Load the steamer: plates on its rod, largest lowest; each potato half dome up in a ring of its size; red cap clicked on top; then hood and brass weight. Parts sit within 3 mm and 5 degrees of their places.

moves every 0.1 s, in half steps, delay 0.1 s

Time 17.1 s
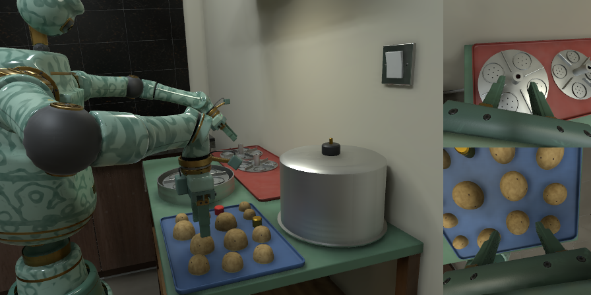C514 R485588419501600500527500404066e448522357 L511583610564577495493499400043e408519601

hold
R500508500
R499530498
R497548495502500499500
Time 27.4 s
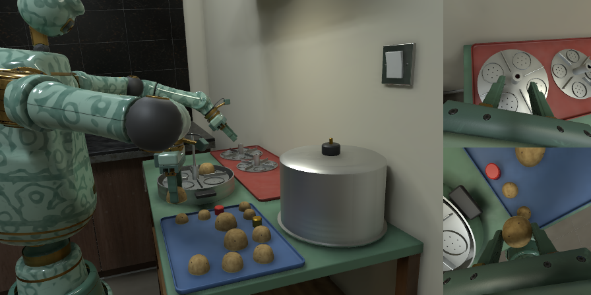C514 R466585461501600500493500400052e473523390 L511583610564577494492499400043e408519601

R472490598500508500500
R472490598502508499500
R473490596502508499500
R473488596502508501500
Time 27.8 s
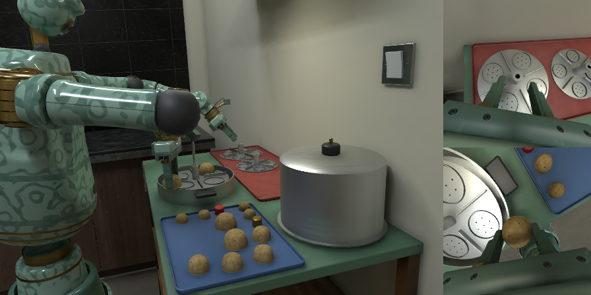C514 R459583485501600499486500401052e478522419 L511583610564577494492499400043e408519601

R474488599502508501500e491498598
R481490599502508499500
R496494597502508499500
R520498594502508501500
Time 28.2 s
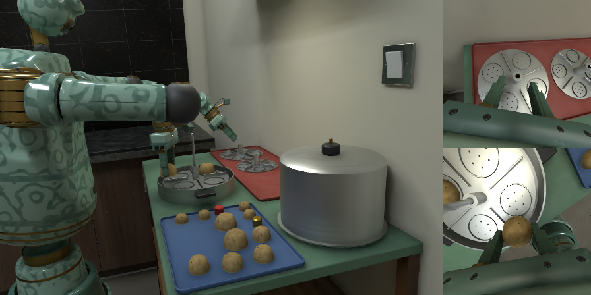C514 R455581504501600499480499402052e476521436 L511583610564577494492499400043e408519601

R529508576504506501500
R524526545
R513528519502502499500
R505516504
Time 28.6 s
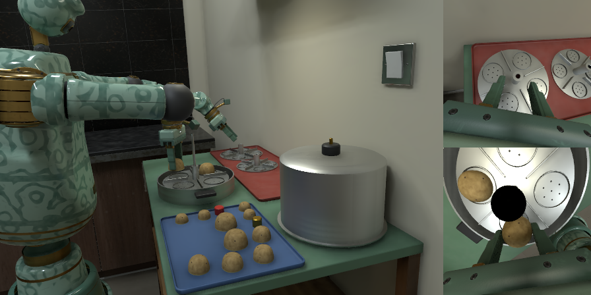C514 R459583520500600500476500403052e472523449 L511583610564577494492499400043e408519601

hold
hold
hold
hold
